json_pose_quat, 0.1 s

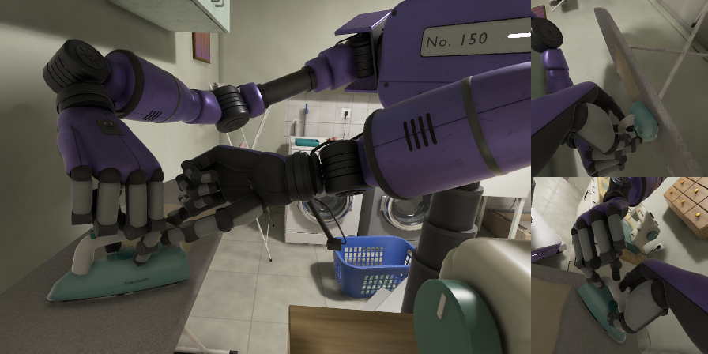R 898 -297 855, 17 6 -98, -15 99 3, 26, tips 26 45 217, 37 119 220, 3 76 130, -17 70 116, -37 69 104. L 818 -275 878, 90 -27 -34, 29 96 0, 19, tips 26 -49 218, 36 -114 219, 3 -76 130, -17 -71 115, -37 -69 104. Camera 1043 200 1132, -67 -68 -29, -72 69 4
{"right": {"position": [0.898, -0.297, 0.855], "rotation": [0.086, -0.073, 0.993, 0.024], "gripper": 0.026, "thumb": [0.026, 0.045, 0.217], "index": [0.037, 0.119, 0.220], "middle": [0.003, 0.076, 0.130], "ring": [-0.017, 0.070, 0.116], "little": [-0.037, 0.069, 0.104]}, "left": {"position": [0.818, -0.275, 0.878], "rotation": [0.570, 0.118, 0.809, -0.083], "gripper": 0.019, "thumb": [0.026, -0.049, 0.218], "index": [0.036, -0.114, 0.219], "middle": [0.003, -0.076, 0.130], "ring": [-0.017, -0.071, 0.115], "little": [-0.037, -0.069, 0.104]}}

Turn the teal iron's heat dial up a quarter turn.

{"right": {"position": [0.897, -0.299, 0.855], "rotation": [0.086, -0.082, 0.993, 0.024], "thumb": [0.026, 0.044, 0.218], "index": [0.035, 0.118, 0.219], "middle": [0.002, 0.076, 0.130], "ring": [-0.018, 0.070, 0.116]}, "left": {"position": [0.817, -0.278, 0.877], "rotation": [0.573, 0.109, 0.809, -0.081], "gripper": 0.020, "thumb": [0.027, -0.049, 0.218], "index": [0.035, -0.114, 0.219], "middle": [0.002, -0.077, 0.130]}}
